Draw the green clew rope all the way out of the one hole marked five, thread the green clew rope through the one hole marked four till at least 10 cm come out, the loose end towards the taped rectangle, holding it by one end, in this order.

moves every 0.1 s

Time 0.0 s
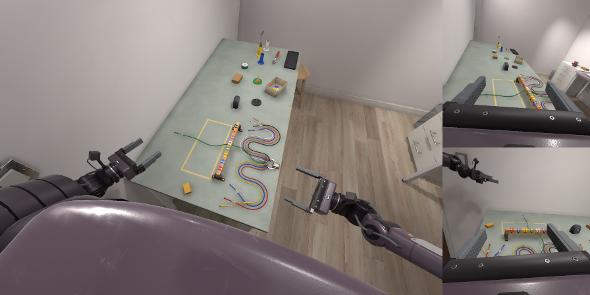C557 R563649310414507550547478585110e623580223 L434636340563511577577480440110e412603217

R500499499 L500499499
B500499504
L499500499 B499498514
B499496527
B498493539
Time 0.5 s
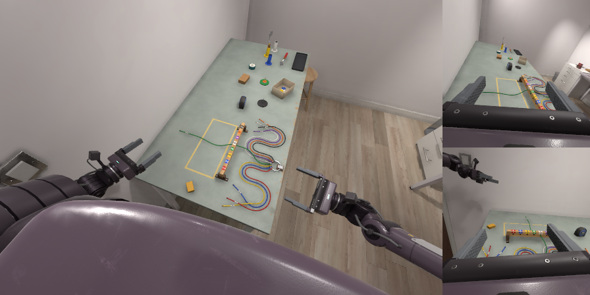C557 R563649310414507550547478585110e623580221 L434636340563511577577480440110e412603219

B498491550
B498489559
B498488566
B497487571
R499500499 B497487573
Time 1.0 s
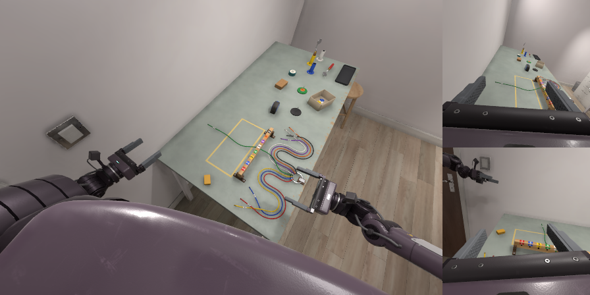C557 R563649310414507550547478585110e623580220 L434636340563511577577480440110e411603220

B498487573
B498488569
B498489563
B498491555
B498492546
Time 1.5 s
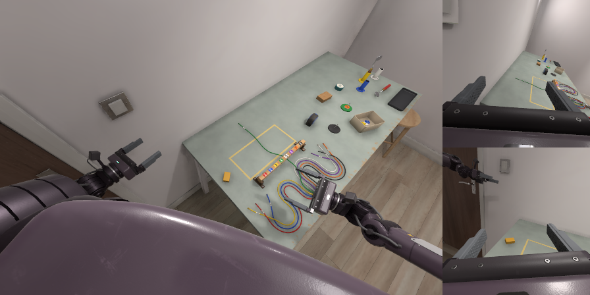C557 R563650310414507550547478585110e623580221 L434636340563511577577480440110e412603219

B498494534
B499496521
B500499508
hold
hold
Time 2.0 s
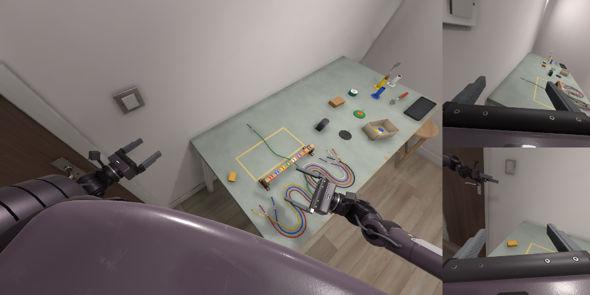C557 R563650310414507550547478585110e623580223 L434636340563511577577480440110e412603217

hold
hold
hold
R506501508496504495460
R511502517491508489460
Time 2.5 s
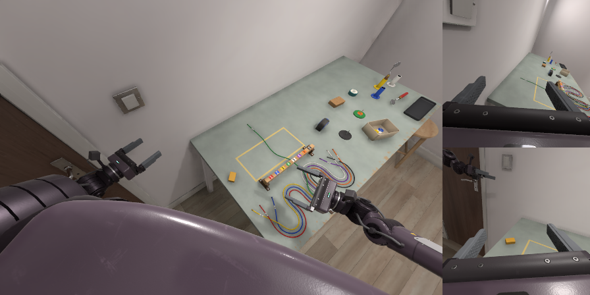C557 R564650313416514553550479584110e624578223 L434635340563511577577480440110e412603217

R513502519489509487460
R514503518489508487500
R514503518489509487460
R514502519489509487460
R515501518489509487460
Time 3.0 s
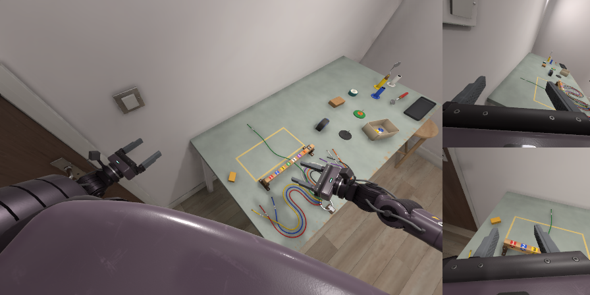C557 R572652322431542559558483579064e627570223 L434636340563511577577480440110e412603217

R515501518489509487470
R514502518489509487500
R514502517490508488500
R515501517490509488500
R515501517489509487500
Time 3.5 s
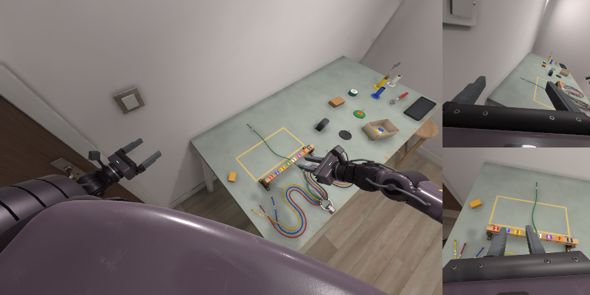C557 R580653333455568558568484572034e627566229 L434636340563511577577480440110e412603217

R515501517489509487500
R515501516489509487500
R515501516489509487500
R515500516489509487500
R515500516489509487500
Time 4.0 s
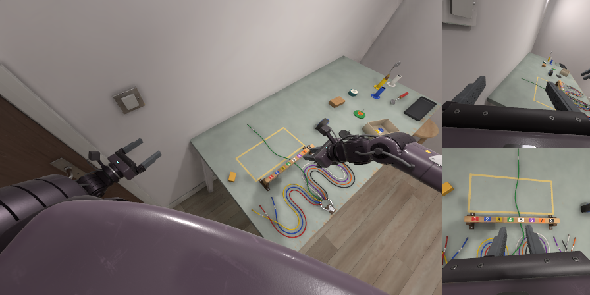C557 R590654343486588545576480562034e623564244 L434636340563511577577480440110e412603217

R515500515489509487500
R516499514489509487500
R515499514490508488500
R508499508494505493500
R502499501
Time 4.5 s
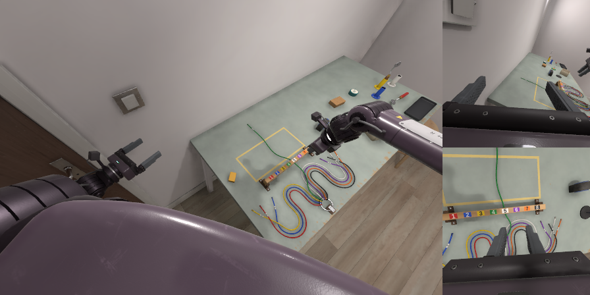C557 R597654350508595530579476556034e614562262 L434636340563511577577480440110e413603216

R501499498500500499500
hold
R500500498
R500503499e499500502 L500503500e500505502
R500509499e499506502 L500509500e500511502
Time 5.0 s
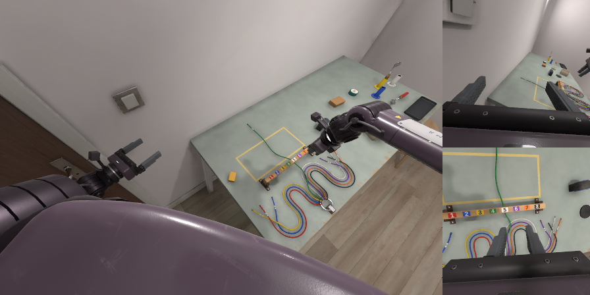C557 R597654350508595531579475556034e614561263 L434636340563511577577480440110e412603217

R500515499e499515502 L500515499e499517501
R500521499e499522501 L500520499e499521501
R500524499e498525502 L500525499e499523502
R500525499e498524502 L500525499e500523503
R500522499e499522501 L501522499e500521502
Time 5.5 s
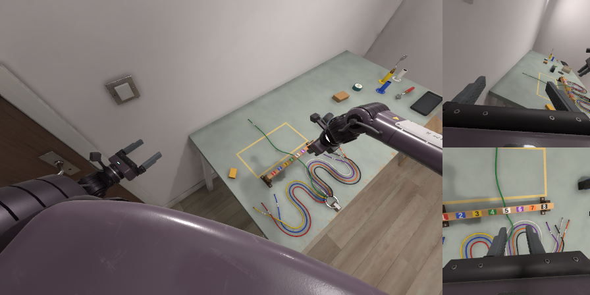C557 R597656350508595530579475556034e614562263 L434637340563511577577480440110e412603217

R500519499e499520501 L500519499e500520501
R500518498e499520501 L500519498e500520501
R500517498e499519501 L500517498e500520501
R500517499e499519501 L500517499e500520501
R500519499e499520502 L500519499e499520501
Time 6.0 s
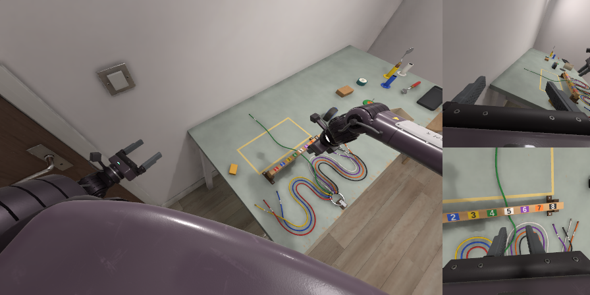C557 R597656350508595531579475556034e614561263 L434637340563511577577480440110e412602217

R500520499e499521501 L500520499e499521501
R500519499e499521501 L500519499e500521501
R500518499e499520501 L500518499e500521501
R500517499e500519501 L500516499e500521500
R500512499e500516500 L500512499e500519500
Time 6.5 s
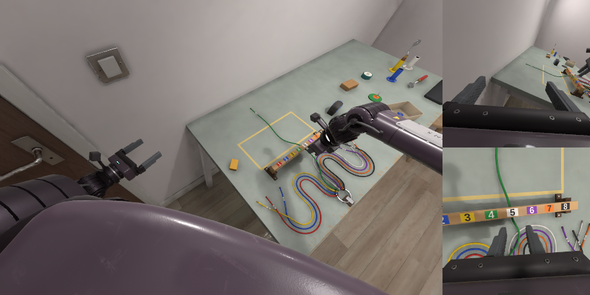C557 R597655350508595531579475556034e614561263 L434637340563511577577480440110e412603217

R500505499e500509500 L500506499e500511500
hold
hold
hold
hold
R501511501
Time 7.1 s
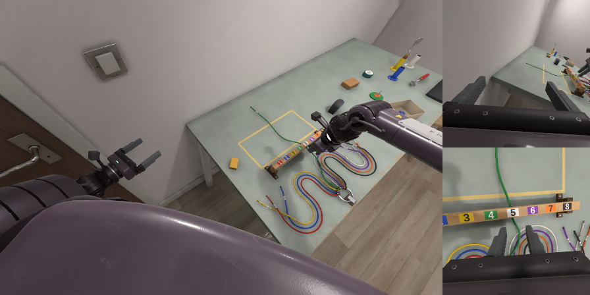C557 R597654350508595531579475556034e614561263 L434635340563511577577480440110e412603217

R501521504
R500525506
R500522505
R500513502
hold
